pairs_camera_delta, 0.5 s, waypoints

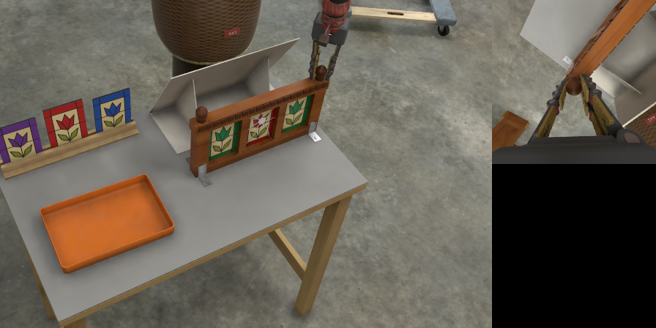R 216 -265 1744, -8 65 75, -95 -29 15, 29. Base. Camera 1354, 9 -65 -75

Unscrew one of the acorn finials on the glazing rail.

position x=-3 y=+0 z=-1 rotation rx=+2.5 ry=-25.1 rz=-29.0 grip=+13 | base forward=+0 left=+0 turn_left=+0.0
